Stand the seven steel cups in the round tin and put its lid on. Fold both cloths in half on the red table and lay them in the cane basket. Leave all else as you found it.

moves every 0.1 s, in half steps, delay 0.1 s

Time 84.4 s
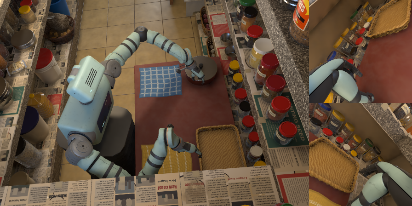C558 R507809364500600500598500478081t513490603i518589604m503590605e443809326 L528838486500600503412499548029t513490605i513432606m505463562e449782539

L477496394500488500500
L477496394500488498500
L475496395500488498500
L477496394500488500500
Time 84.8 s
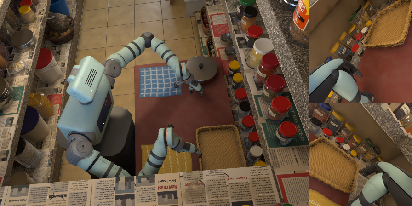C558 R507809364500600500598500478081t513490603i518589604m503590605e443809326 L523838464501600503409499541029t513490605i513432606m505463562e457788532

L477496394500488500500
L475496395500490500500
L475496395502490500500
L477496394502488500500
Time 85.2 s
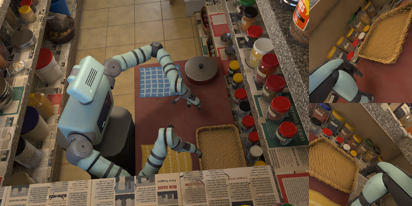C558 R507809364500600500598500478081t513490603i518589604m503590605e443809326 L518838441501600504406499533029t513490605i513432606m505463562e469795517

L477496394500488498500
L475496395500490498500
L475496395502490500500
L476496397502488500500
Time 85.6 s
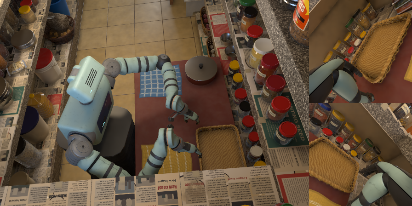C558 R507809364500600500598500478081t513490603i518589604m503590605e443809326 L514838417501600505403500525029t513490605i513432606m505463562e478799495

L476496397500488498500
L476496397500490498500
L476498397500490500500
L476496399500488498500
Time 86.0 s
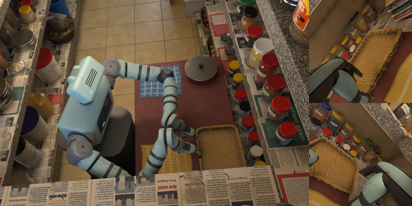C558 R507809364500600500598500478081t513490603i518589604m503590605e443809326 L509838394501600506401500516029t513490605i513432606m505463562e481799470

L477496403500490498500
L481498420500492498500
L487496443500494498500
L493496473
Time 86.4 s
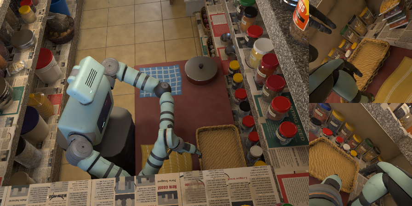C558 R507809364500600500598500478081t513490603i518589604m503590605e443809326 L504838373501600507400500508029t513490605i513432606m505463562e476797447

Rt509499501
Rt513499501
Rt515499501 L499496502
Rt516499501
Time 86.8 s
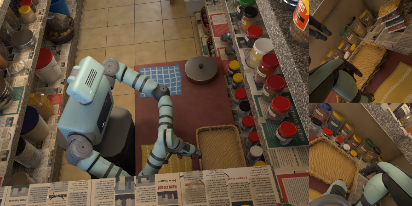C558 R507809364500600500598500479081t503490602i518589604m503590605e442809326 L503838370501600505400501507029t513490605i513432606m505463562e475797444

Rt518499501 Lt500502500i500496500m500500504
Rt519500501 Lt500509501i501489501m499498519
Rt519500501 Lt500516500i503484500m499479537
Rt520500501 Lt500518499i504485499m499452538
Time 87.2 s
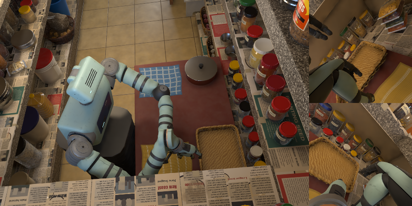C558 R507809363500600500598500479081t505489602i518589604m503590605e442809326 L503838369501600504400501508033t513492605i513428606m505464568e475797445

Rt521500501 Lt500513498i503489498m499449524
Rt523500500 Li502494498
Rt523500500
hold
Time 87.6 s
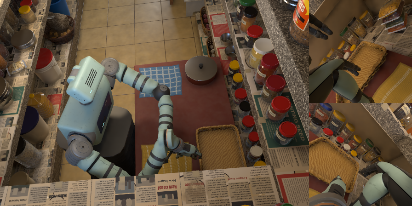C558 R507809363500600499598500480081t507490603i518589604m503590605e442809325 L503838370501600503400501508080t513509604i517412605m503415606e475797445

Rt524501500 B499501500
Rt525501499 Lm500499500 B492505500
Rt525501499 B479512500
Rt526501499 B467519500
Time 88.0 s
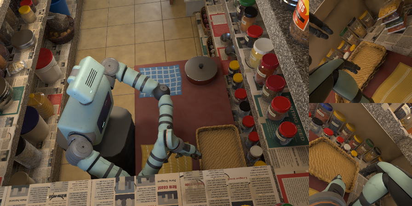C558 R507809363499600500598501480081t509489603i518589604m503590605e441809327 L503839370501600503400501508080t513510603i518411604m503411605e474797447

B458524501
B453527501
Rt525502499 B452528500
B458525500
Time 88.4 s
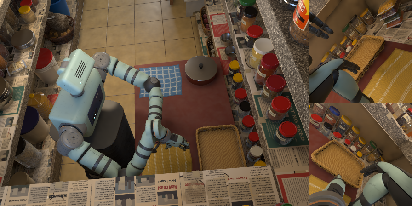C558 R491808378500600499598500481081t510489603i518589604m503590605e427809340 L487838385501600502400501508080t513510603i518411604m503410605e460797461

Rt524502499 B467520501
B478512501
hold
Rt523502499
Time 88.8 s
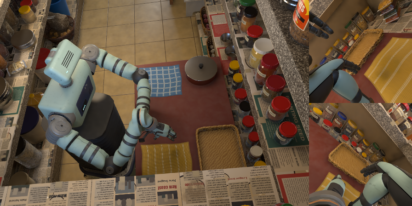C558 R478808391500600499598500481081t510490603i518589604m503590605e414809352 L475837397501600501400501508080t513510603i518411604m503410605e447797473

hold
Rt522502499
hold
Rt521502500
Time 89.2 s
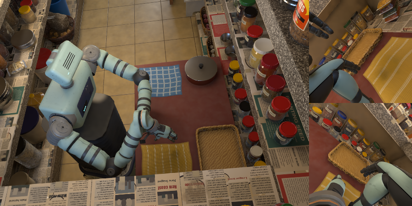C558 R479809389499600500598501481081t510490603i518589604m503590605e414809352 L476839396500600502400500508080t513510603i518411604m503410605e447797472

Rt519502500
Rt518502500
Rt519502500
Rt519502500
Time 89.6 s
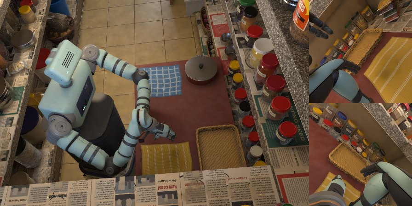C558 R478809390500600499598500481081t509490603i518589604m503590605e414809352 L475838396501600502400501508080t513510603i518411604m503410605e446797472

R499498502t511508502i500497501m500497500 Lt500497501i500508501m500503500
R496500478t506513502i500491501m500491500 L496502501t500492501i500513501m500509500
R497506449t504514502i500489501m500488500 L498510500510496499500t500489501i500508501m500512500
R498514420t498504500i500489500m500488500 L500516502t500488500i500506500m500512500
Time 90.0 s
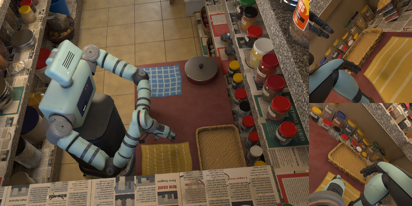C558 R478809388500600500598500480078t514495604i518585605m503586605e413809350 L475838396501600504400501508079t513508604i517418605m503414605e446797471

R499526407500500500500t498501500i500497500m500495500 L501520504t500496500i500504500m500505500
R496546414498494499500t499502500i500497500m500496500e451540471 L499526504504500499500t500496500m500504500
R494564429496492499500t500504500i500498500m500499500 L500530506504500499500t500493500i500506500m500503500
R492578446496490499500t501513500i500492500m500496500 L501532506t500499500i500501500m500501500
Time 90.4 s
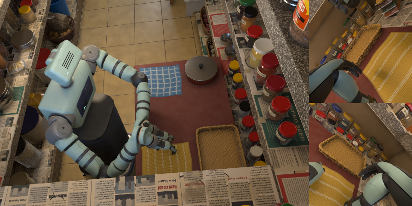C558 R478816369500600500598500481062t513502605i518577606m503576605e404815343 L475844396501600508400501506061t513498605i517425605m503424605e445799469

R492588454496488499500t500499500i500501500m500499500 L501532506502498501500t500500499
R493590458496488499500t500508500i500494500m500496500 L500530506t500502500
R495588458496488499500t500495500i500503500m500501500 L499528504502500500500
R493588456496488499500t500497499 L499522504
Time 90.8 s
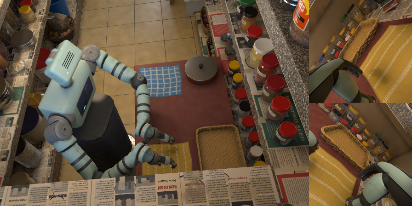C558 R477835358500600497599500490054t513507605i518573606m503574605e392824339 L476851397500599510400500505057t513496604i517426605m503425605e443802469

R494586460496488499500 L499518504
R494568469496490499500 L499512504502498500500
R495548479498492499500 L499506504
R497522488 L499500502500500500500
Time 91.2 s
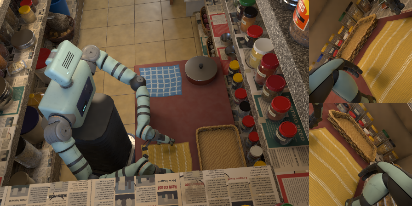C558 R476854348501600494600499498057t513505604i518574606m503574605e383829338 L476856397501599511400500505058t513496605i517426605m503425605e442804468

R498504499
hold
hold
hold
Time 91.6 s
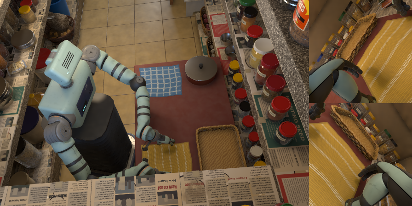C558 R476857347501600494600499500058t513504604i518575606m503575605e381830337 L476857397501599512400500505058t513496605i517426605m503425605e442804468

hold
R499494502
R497492505 L497496505
hold
L497498505
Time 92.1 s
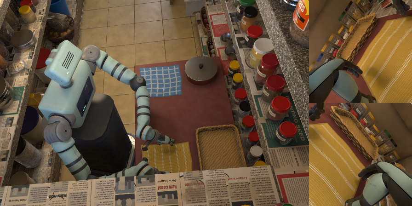C558 R476857347501600494600499500058t513504604i518575606m503575605e381830337 L476857397501599511400500505058t513496605i517426605m503425605e442804468

R499496502
hold
R500502500 L499502502
R501520496498500500500 L500518502496502499500
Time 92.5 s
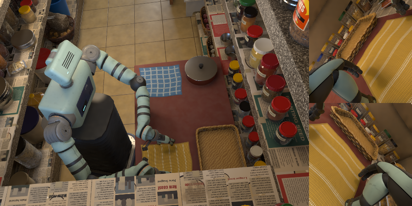C558 R476857347501600494600499500058t513504604i518575606m503575605e381830337 L476857397501599512400500505058t513496605i517426605m503425605e442805468

R503534495499498502500 L500534500494504500500
R501538498 L500540500494504500500
R500532500 L500532500494502500500
R498514500 L500514502
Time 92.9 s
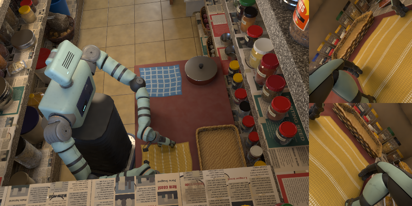C558 R476865346500600493600500501058t513504604i518575606m503575605e381831339 L476865397501600508400501507058t513496605i517426605m503425605e441808469

L499502502
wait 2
R499498502
R499500502 L499500502
R498504500 L499502502
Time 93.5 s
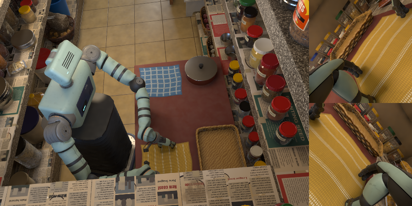C558 R476866346500600493600500501058t513504604i518575606m503575605e381832339 L476866397501600507400501507058t513496605i517426605m503425605e440809469

L499504502
R498504500 L499504502m500501500
hold
Lt500501500
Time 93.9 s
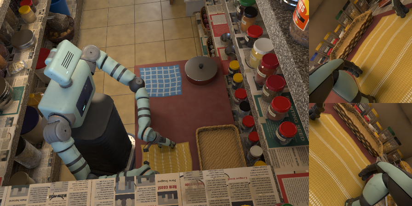C558 R476866346501600493600499501058t513505604i518575605m503575605e381832339 L476866397501600506400500507058t513496605i517426605m503425605e440809469

Ri500499500
Rt500499501
hold
R498506500
R498506500t500503500i500496500m500496500 Lt500496500i500505500m500504500
R498504500t500502500i500495500m500495500 Lt500495500i500506500m500505500
L499504502
Rt500503500m500495500 Lt500495500i500506500m500505500
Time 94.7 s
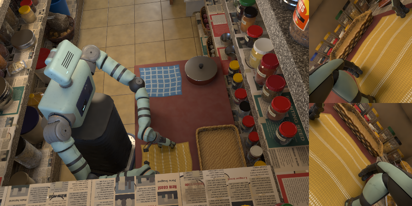C558 R476866346500600493600500501057t513505605i518575605m503573605e381832339 L476866397501600506400501507056t512495604i517427605m503426605e440809469

Ri500495500m500495500 Lm500505500
Ri500495500m500495500 Li500505500m500505500
Rt500504500m500495500 Lt500499500i500505500m500505500
Ri500495500m500495500 Li500505500m500505500
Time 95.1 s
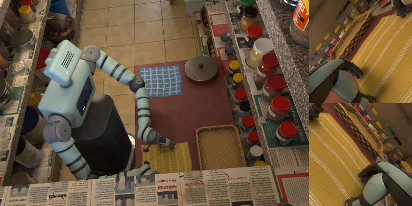C558 R476866346500600493600500501054t513505605i518573605m503569605e381832339 L476866397501600506400501507053t512495604i517430605m503430605e440809469

Ri500495500m500495500 Li500505500m500505500
Rt500504500m500495500 Lm500505500
Ri500494500m500494500 Li500505500m500505500
Rt500504500 Lm500506500
Rt500504500i500495500m500499500 Li501500500m500503500
R496506501t500505500i500495500 L497506503t501491500i500504500m500503499
Lt501481499i500510499m500506498
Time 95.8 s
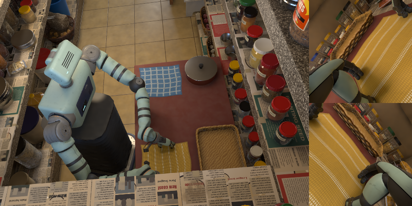C558 R477866346501600493600499501048t513506605i518569605m503565606e381832339 L477866397502600506400501507051t512497604i517432605m503433606e440809469

R496504501i500499500 L497504503t502473497i500516498m500509498
Rt500505500 Lt502474496i500517497m500508498
Rt500505500 Lt502477496i500515497m500508499
Lt502482495i500511497m500509499
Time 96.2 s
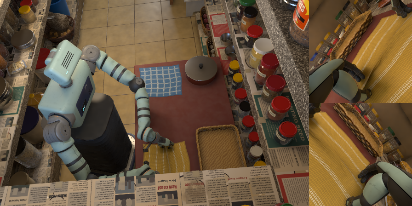C558 R476866346501600493600499501048t512508605i518570605m503566606e381832339 L476866397501600506400501507020t513477603i517446603m503441603e440809469

L501504504i500508498m500508499
Lt501490497i500507498m500508499
Lt500493498i500508498m500506499
Rt500505500 L499504502t500493498i499508498m500505500
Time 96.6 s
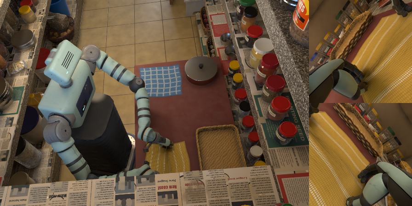C558 R476866346501600493600499501047t512508605i518569605m503566606e381832339 L476867397501600506400501507001t515466600i518452602m503451602e440809469

Rt501506500i500496500m500497499 Lt500492498i499510498m500504500
Rt501515498i500490499m500494498 Lt500491497i499510497m500504500
Rt502523496i500485498m500491498 Lt500490496i500511496m501504499
Rt502524495i500483497m500492498 L499506504t501489496i500512496m501505499
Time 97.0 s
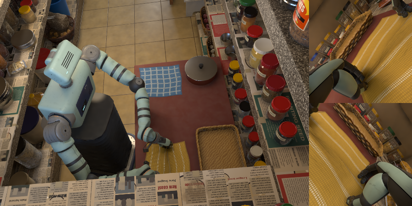C558 R476866346500600493600500501039t513513604i518568605m503562604e381832339 L476866397502600506400501507000t514466601i517453603m503454603e440809469

Rt502520495i500483497m500492499
R498504500t501512496i500485497m500492499 Lt500488495
Rt500508498i499488498m500493499 Lt500487495i499512496m500505498
R498496500500500500500t498488505i500507502m500502502 L499498502500500500500t500486495m500506498
